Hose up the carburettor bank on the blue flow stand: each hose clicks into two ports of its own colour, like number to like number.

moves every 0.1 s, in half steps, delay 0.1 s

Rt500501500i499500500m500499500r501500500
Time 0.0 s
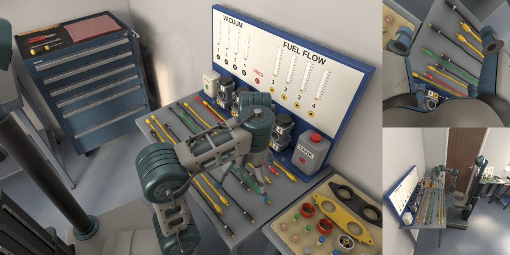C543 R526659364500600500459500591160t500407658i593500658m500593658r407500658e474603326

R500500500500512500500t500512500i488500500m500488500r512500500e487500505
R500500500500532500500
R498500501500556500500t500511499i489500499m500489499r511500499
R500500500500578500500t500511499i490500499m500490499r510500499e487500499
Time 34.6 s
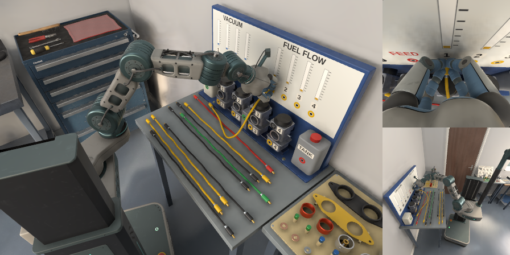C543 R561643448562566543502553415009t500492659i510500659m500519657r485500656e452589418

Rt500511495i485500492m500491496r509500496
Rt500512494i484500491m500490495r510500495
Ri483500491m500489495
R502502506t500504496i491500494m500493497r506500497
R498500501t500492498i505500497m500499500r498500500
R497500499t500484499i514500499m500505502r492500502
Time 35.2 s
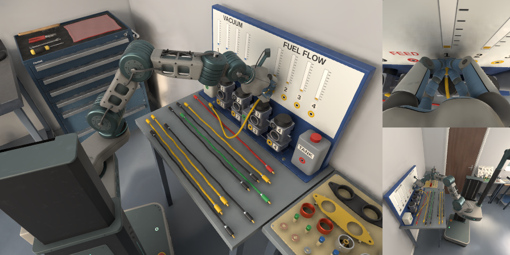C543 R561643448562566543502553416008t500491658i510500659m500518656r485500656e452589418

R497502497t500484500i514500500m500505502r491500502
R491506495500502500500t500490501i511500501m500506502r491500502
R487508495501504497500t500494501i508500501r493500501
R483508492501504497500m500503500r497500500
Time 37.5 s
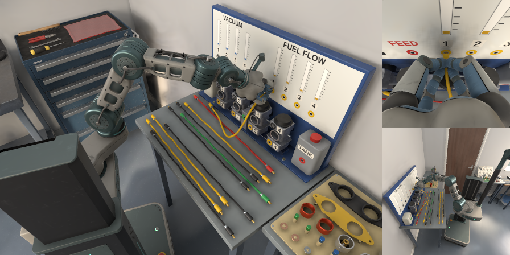C543 R557645445565564542501554416007t500490658i511500658m500516659r485500659e447587418

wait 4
R503496501
R503492501
hold
R502496504t500507497
hold
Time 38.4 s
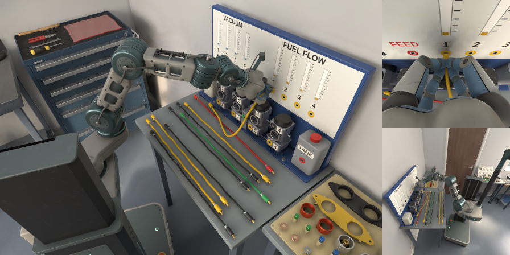C543 R557644445564564542500554416007t500490658i510500658m500516659r485500659e447587418

hold
R509498507
R516498513
R520498516
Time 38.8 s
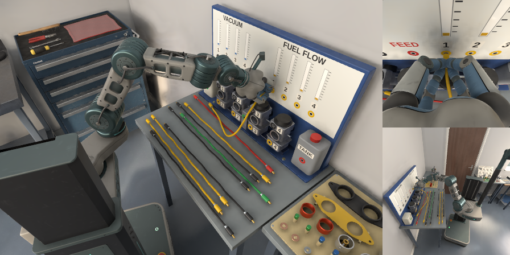C543 R557644445564564542500554416006t500491658i510500658m500516659r485500659e447587418

R524500520
R530500524
R531502526
R526498521
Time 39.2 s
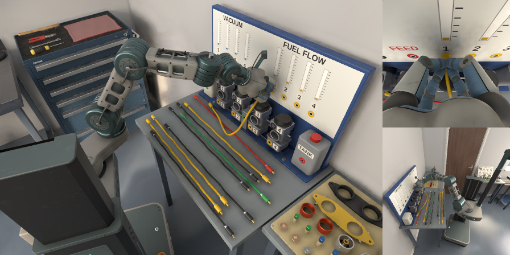C543 R558644446563566541499554416006t500491658i510500658m500516659r484500659e449588418

hold
hold
R518498516r513500494
R511500511t500502498i496500497m500492496r508500496
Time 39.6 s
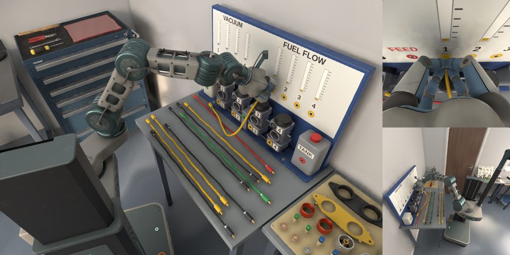C543 R559643446563566541499553415006t500491658i510500658m500516659r483500659e449588418

R504500505t500493499i506500498m500501497r500500497
R499498498t500487499i512500499m500507498r494500498
R499496498t500488500i512500500m500508499r493500499
R497492497m500507500r494500500
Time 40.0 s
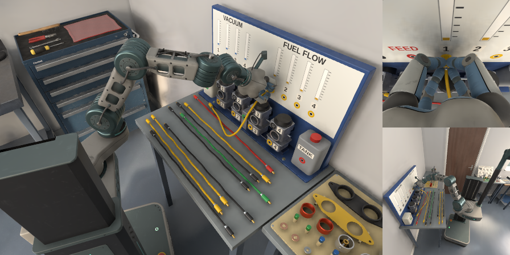C543 R558644446564564542500554416015t500484657i515500657m500518658r481500658e448588418

R491482493m500503500r497500500
R479474487t500499500
R458464472498496501500
R435462460495490504500
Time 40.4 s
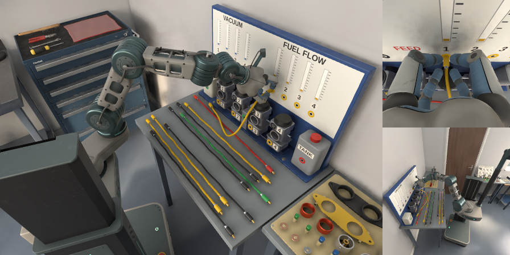C543 R555639444564564542501554416028t500477657i524500658m500524657r476500657e443585417

R416478451490480507500
R402498453484472509500
R395512484479464511500
R396518520475458513500
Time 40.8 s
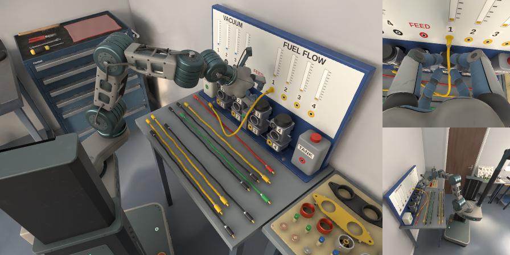C543 R540636435557569545510548413028t500477657i524500658m500524657r476500657e436581414

R408522559473454514500
R421524581475454513500
R428526591477454512500
R430526595479452511500
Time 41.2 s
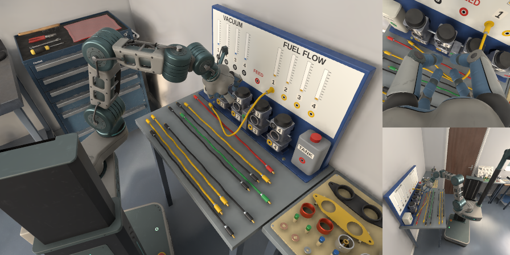C543 R518641447535582545538532413028t500477657i524500658m500524657r476500657e428578420

R431526594483452511500
R431526594486452513500
R433526593489452511500
R433526593494452511500
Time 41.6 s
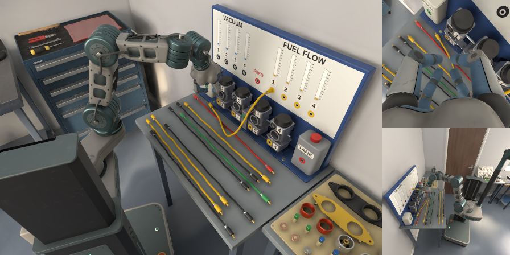C543 R504646464515589543561526425028t500477657i524500658m500524657r476500657e428579425

R443538591499452513500
R457554588507452512500
R485578572521454513500e587552515
R512596554530462514500
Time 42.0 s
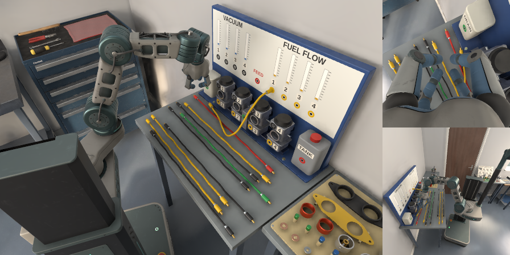C543 R490654483492590543581531450028t500477657i524500658m500524657r476500657e436583431

R535604535536472513500
R542598523537478510500
R539578514532486508500
R530556509522492506500
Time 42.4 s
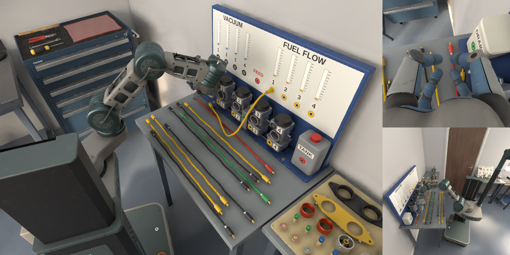C543 R494674493472577558586546479028t500477657i524500658m500524657r476500657e460599431

R517530504513496501500
R507510501506500499500
hold
hold
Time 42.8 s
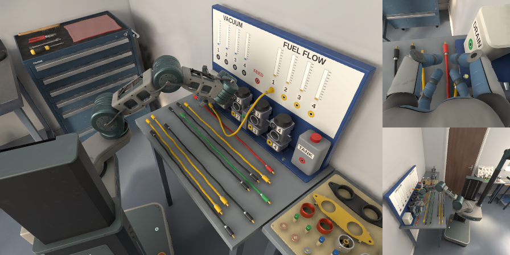C543 R498682495468570564585551488028t500477657i524500658m500524657r476500657e469609429

R486502528
R473508555
R471528564
R480550550
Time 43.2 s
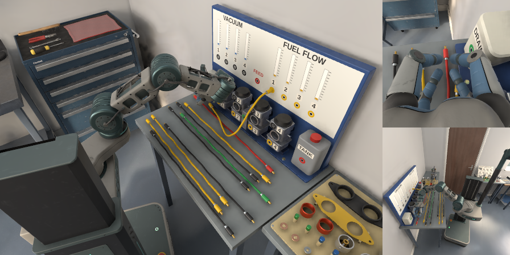C543 R495682500468569565585551488028t500477657i524500658m500524657r476500657e467608432

R489554526
R495544509
R497524499
Rm500501501
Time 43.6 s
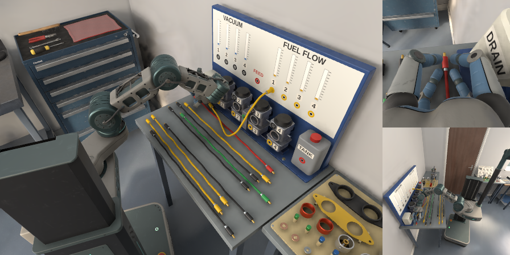C543 R492692507468569565585551488027t500477657i524500658m500522656r478500656e467612437

R500508500t500505500i495500500m500499502r501500502
hold
Rt500505500i495500500m500499502r500500502
Rt500505500i495500500m500499502r501500502
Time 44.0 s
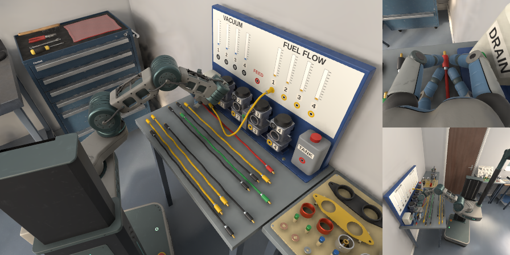C543 R492693506468569565586550488018t500480657i521500658m500517656r483500656e467613437

Rt500505500i495500500m500498501r502500501
Rt500505500i495500500m500500501r503500501
Rt500505500i494500500m500502501r499500501
Rt500505500i494500500
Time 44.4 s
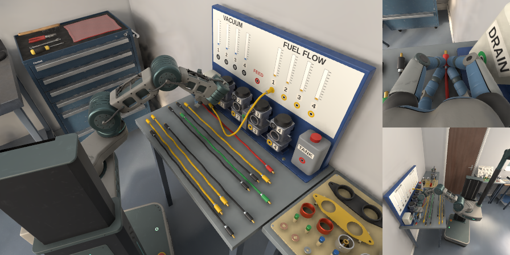C543 R492693506468569565586550488011t500486657i515500658m500516657r484500657e467613437

Rt500505500i494500500m500502500r498500500
Rt500506499i494500499
Rt500506500i493500499
Rt500507499i492500498m500502501
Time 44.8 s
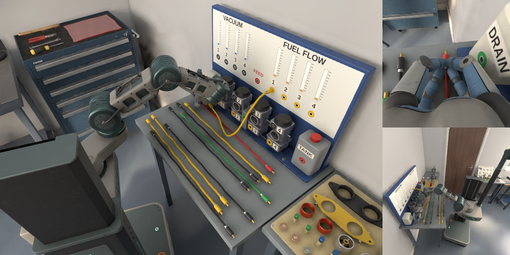C543 R492693506468569565586550488007t500490659i511500659m500517656r484500656e467613437

Rt500502498i491500498
Rt500510495i486500493m500494498r507500498
Rr507500497
hold
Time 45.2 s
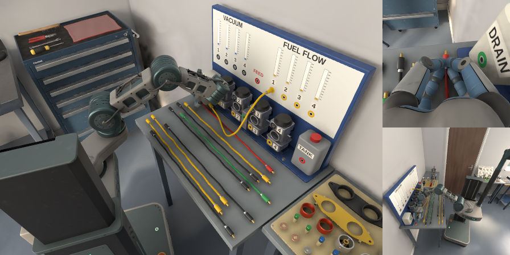C543 R492693506468569565586550488007t500490659i510500660m500517656r484500657e467613437

Rm500494497
hold
hold
R499480503
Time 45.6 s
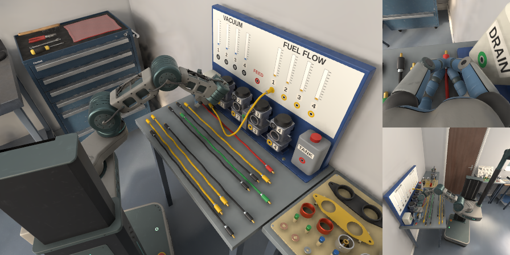C543 R492693506468569565586550488006t500491659i510500660m500516656r484500656e467613437

R499454503
R497436499
R498432494
R495434489498504501500
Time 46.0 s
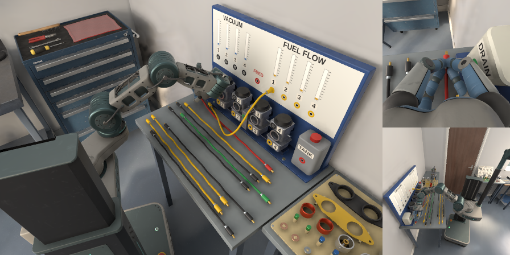C543 R492681506468570564585550488006t500492659i510500660m500516656r484500657e464607436

R491440478496508500500
R484452461494512501500e450454484
R478466448491516499500e441454484
R479474441491518499500
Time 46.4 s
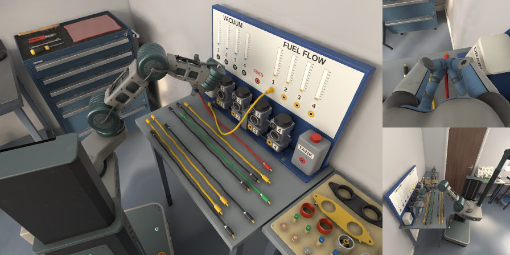C543 R490672500473572564584550480006t500492659i510500660m500516656r484500657e458599433

R485474439491522499500
R496472439489526500500
R505470441488528498500
R516468445490528498500
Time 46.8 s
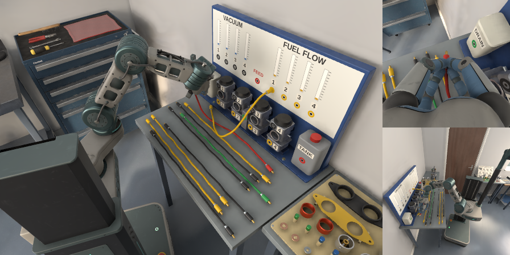C543 R488666487485576563580547462006t500492659i510500660m500516656r484500657e445589429

R523468447490530498500
R529468451492532497500
R533466455492532497500
R536466457495532498500
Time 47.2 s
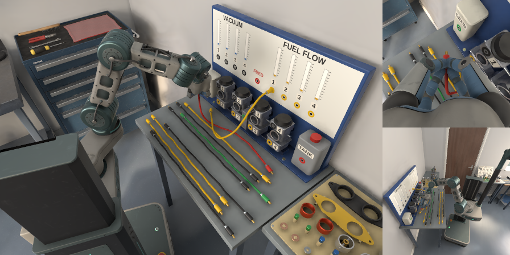C543 R494659476501580560570543442006t500492659i510500660m500516656r484500657e435583425

R537466454497534497500
R535466455498534496500
R533464455500532496500
R535466455502532495500
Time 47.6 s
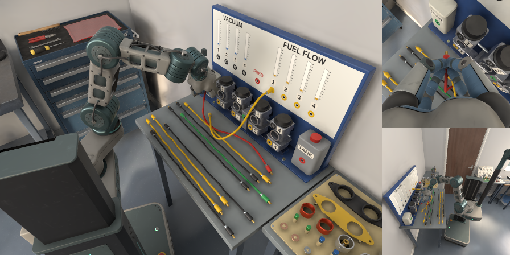C543 R503651466519581556552540425006t500492659i510500660m500516656r484500657e428580423

R535466455502534495500
R535468455504534494500
R536468457506532493500
R539468458506532493500
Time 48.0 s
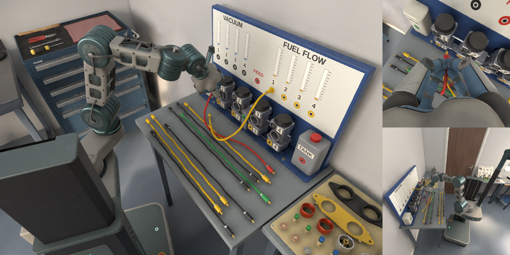C543 R511645457533578552536541416006t500492659i510500660m500516656r484500657e424578423

R540470461508534492500
R548476469511536491500
R555484481513534490500
R560500503511530491500
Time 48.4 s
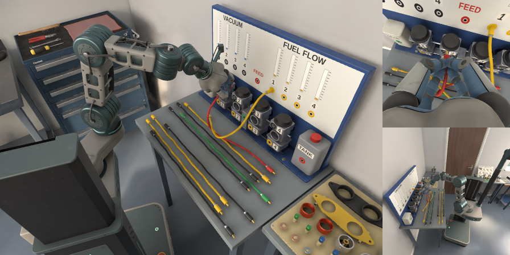C543 R521639450550573547517546413006t500492659i510500660m500516656r484500657e422578422

R559512521511526491500
R555518531509522492500
R553520534508518494500
R549518534507512495500
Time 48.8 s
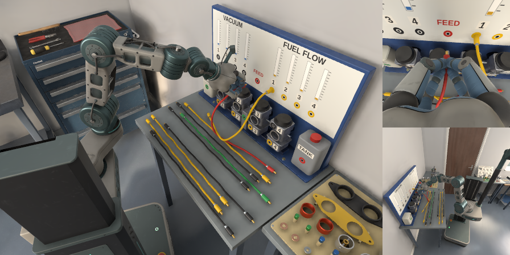C543 R534641454562566543503552415006t500492659i510500660m500516656r484500657e425579424

R542514528505506496500
R525506518501502497500
hold
hold
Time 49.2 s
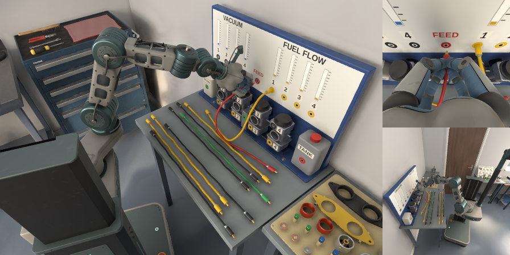C543 R541643459564564542501554416006t500492659i510500660m500516656r484500657e431582426

hold
R500502500
hold
R501500502
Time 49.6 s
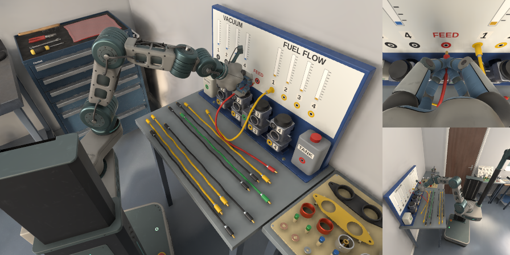C543 R541644459565564542501554416006t500492659i510500660m500516656r484500657e431582426

R509500505500498500500
R517500510499494503500
R520500511
R518500512
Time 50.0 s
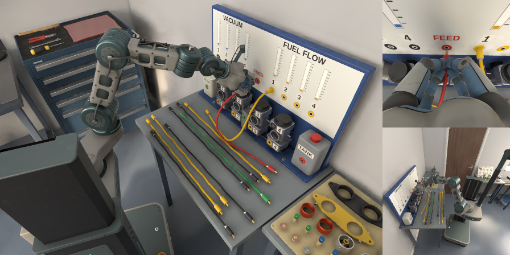C543 R543644460563565543502554416006t500492659i510500660m500516656r484500657e434583426

R514500512
R513498510
R509500507
R508500508
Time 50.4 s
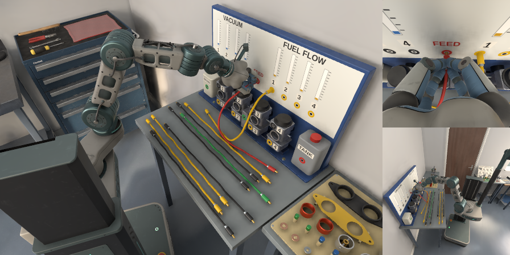C543 R545644462562565543502554416006t500492659i510500660m500516656r484500657e437584426

hold
hold
R513500510
R521500515
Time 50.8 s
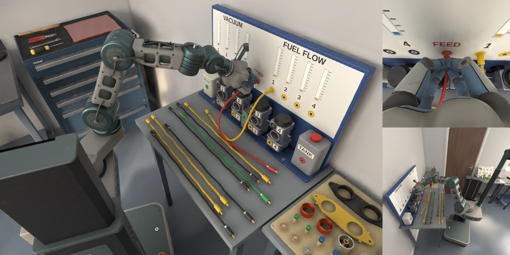C543 R546643462562565543502554416006t500492659i510500660m500516656r484500657e437584426

R526500520
R526498520
R523500518
hold
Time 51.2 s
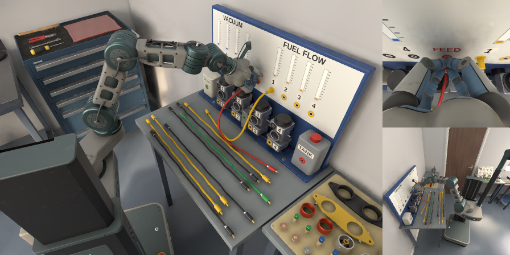C543 R548643464562565543502554416006t500492659i510500660m500517656r482500657e440585427

Rt500510495i486500492m500493497r508500497
Rt500511494i485500491m500492496r509500496
Rt500512494i483500491m500490496r510500496
hold
R501504502t500505495i490500493m500494497r506500497
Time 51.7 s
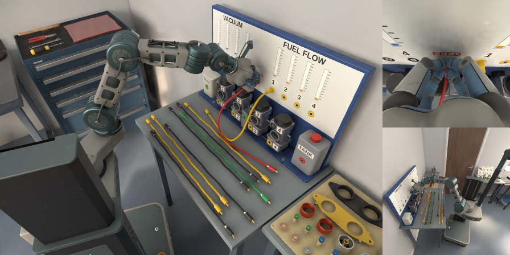C543 R549643465563565543502554416005t500492659i510500660m500516656r484500656e441585427

R497502499t500493498i503500497m500502500r498500500
Rt500484499i513500498m500507501r493500501
R497502497t500485500i513500499m500508502r492500502
R493506494m500508502r492500502
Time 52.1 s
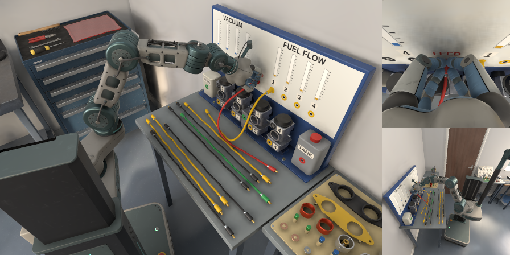C543 R549643465563565543502554416013t500485657i514500658m500518656r483500656e440585427

R488510492500502500500i506500500r494500501
R485510491501504497500t500499500i502500500m500501500r496500500
R485508491501504497500t500501500r499500500
Ri499500500r501500500
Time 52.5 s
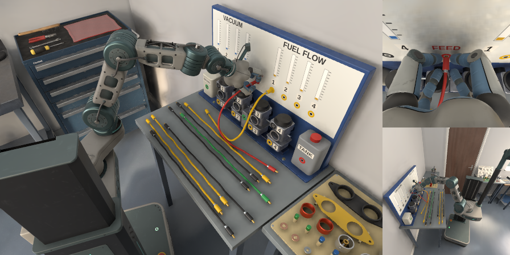C543 R547644463564564543502554416030t500476658i524500658m500525658r475500658e438584427

R497502497m500499500r502500500
hold
Rt500506500i495500500m500495500r506500500
R500500500i495500500m500495500
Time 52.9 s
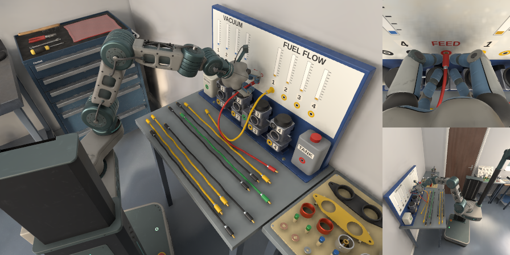C543 R546645462564564542501554416028t500477658i523500658m500524658r476500658e436584427

Rt500506500i495500500m500494500r506500500
Rt500506500i495500500m500494500r506500500
Rt500506500i495500500m500494500r506500500
Rt500506500i495500500m500494500r507500500
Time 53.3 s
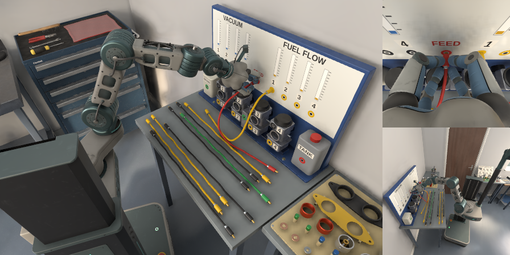C543 R546645462564564542501554416013t500485658i517500658m500517658r482500658e436584427

Rt500506500i495500500m500494500r507500499
Rt500501499i495500500m500492499r503500498
Ri494500500m500497498
Ri494500500
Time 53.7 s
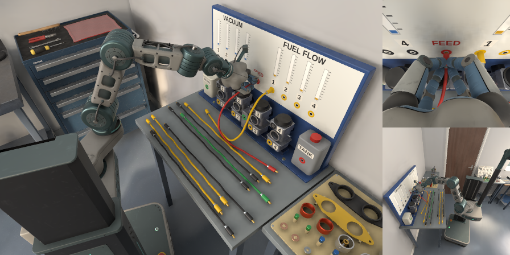C543 R546645462564564542501554416009t500488659i513500658m500516660r483500660e436584427

Rt500508496i491500495m500487493r513500494
Rm500486494
hold
hold
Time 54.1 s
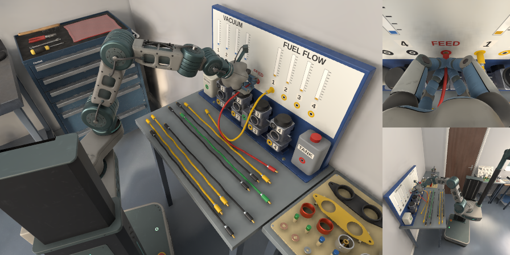C543 R546645462564564542501554416007t500489657i511500658m500515659r484500659e436584427

hold
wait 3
R501498502
R501494502
R503492501
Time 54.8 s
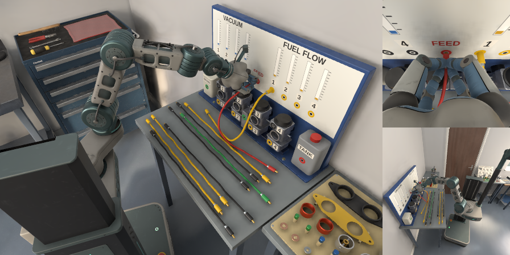C543 R546645462564564542501554416007t500489657i511500658m500515659r484500659e436584427

R503494501
hold
Rt500506498
hold
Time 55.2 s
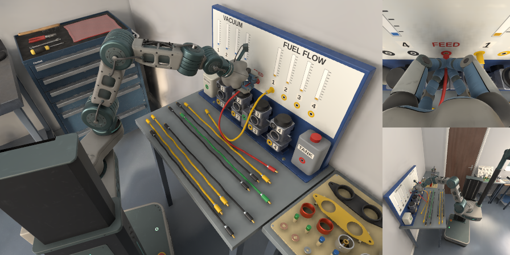C543 R546644462564564542501554416006t500490657i510500657m500515659r484500659e436584427

R506498504
R512498508
R518500512
R522500517
R528500521501500497500i493500496
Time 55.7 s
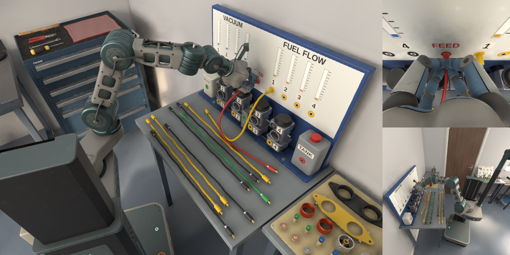C543 R546643462564565542500554416006t500490657i510500657m500515659r484500659e437584427

R532500525
R533500527
hold
hold
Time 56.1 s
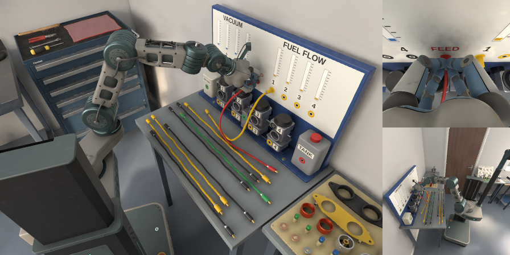C543 R548644463563566541499553415007t500490657i510500657m500516659r482500659e440585427

hold
hold
R517498515t500504498i495500497m500488495r512500495
R510500509t500497499i502500499m500496497r505500497
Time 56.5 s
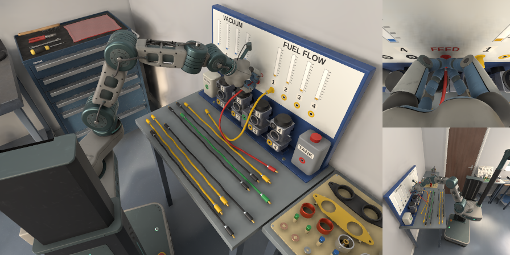C543 R548644463563566541499553415007t500490657i510500657m500516659r482500659e440585427

R503500503t500489500i510500500m500504498r497500498
R497500499t500487500i512500500m500507498r494500498
R497498497m500508499
R494492496r496500500
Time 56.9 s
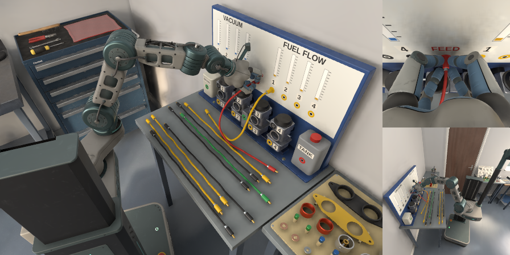C543 R548644463564564542501554416023t500479657i520500657m500520657r478500657e438584427

R490480491m500502500r499500500
R476470484
R450464469496494502500
R427466455493486505500
